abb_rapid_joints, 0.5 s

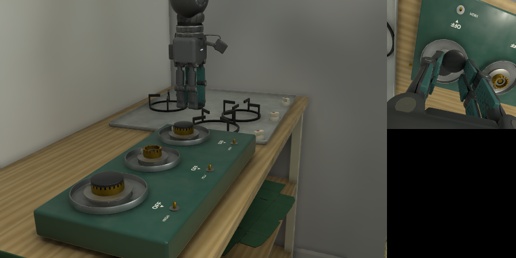R joints 135 7 23 111 -40 -34 62, 678 -71 169, 0 -1 -100, 26 97 -1, 38. Torso joints 715. Camera 545 884 417, 13 -94 -32, -99 -13 -1
MoveAbsJ [134.7,6.5,23.3,110.9,-39.6,-34.3,62.0], vmax, fine, tool0;
g_MoveTo 37.9;
Set_torso [714.9];

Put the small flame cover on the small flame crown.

MoveAbsJ [129.8,-0.1,29.1,97.7,-34.6,-41.4,62.0], vmax, fine, tool0;
g_MoveTo 29.0;
